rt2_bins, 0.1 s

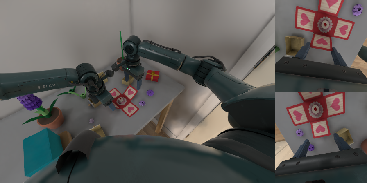R 500 -166 840, -2 3 -100, 93 38 0, 80. L 438 -15 817, 6 -16 -99, -92 -38 0, 69. Base. Camera 100 -29 1272, 60 -25 -77, -38 -92 0

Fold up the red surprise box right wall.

0 128 127 128 128 128 128 70 128 129 128 128 128 128 69 128 128 128
